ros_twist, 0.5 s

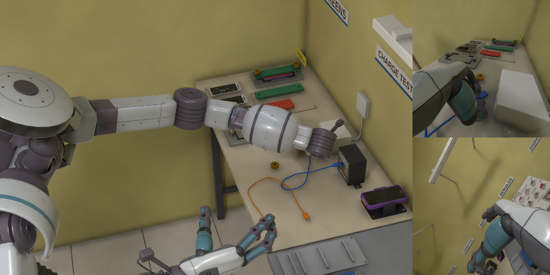R 636 -288 502, 30 95 8, 95 -31 6, 119, tips 21 -14 152, 30 130 154, 6 130 155. L 895 509 8, 34 40 -85, 76 -65 0, 13, tips 24 -34 134, 26 -82 135, 8 -54 93. Base. Camera 669 -1231 1483, -7 78 -63, 100 3 -7

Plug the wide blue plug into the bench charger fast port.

right_twist: {linear: {x: 0.000, y: 0.000, z: 0.000}, angular: {x: 0.00, y: 0.00, z: 0.00}}
right_gripper: {position: 0.119}
right_thumb: {thumb_x: 0.000, thumb_y: 0.000, thumb_z: 0.000}
right_index: {index_x: 0.000, index_y: 0.000, index_z: 0.000}
right_middle: {middle_x: 0.000, middle_y: 0.000, middle_z: 0.000}
left_twist: {linear: {x: 0.002, y: 0.001, z: -0.019}, angular: {x: -0.01, y: -0.01, z: 0.00}}
left_gripper: {position: 0.010}
left_thumb: {thumb_x: -0.001, thumb_y: -0.008, thumb_z: -0.001}
left_index: {index_x: 0.000, index_y: 0.007, index_z: 0.000}
left_middle: {middle_x: 0.000, middle_y: 0.000, middle_z: 0.000}
cmd_vel: {linear: {x: 0.000, y: 0.000}, angular: {z: 0.000}}
